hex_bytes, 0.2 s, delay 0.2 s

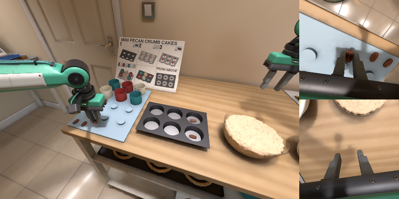R 472 241 390, 0 100 0, -95 0 30, 36. L -223 366 330, 0 100 0, -100 0 5, 16. Base. Head -1 38. Camera 1255, 0 62 79, 100 0 0

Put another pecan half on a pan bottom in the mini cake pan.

7FA7FC805800800800AC97ED5C27E77F08095DADDE800800800800800
